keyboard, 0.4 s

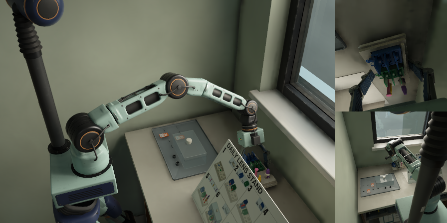R 332 1076 1065, 13 91 -40, 95 1 32, 107. Base. Camera 1110, -2 58 82, 100 4 0

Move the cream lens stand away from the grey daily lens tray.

> d18 f2 s59 q1 x10
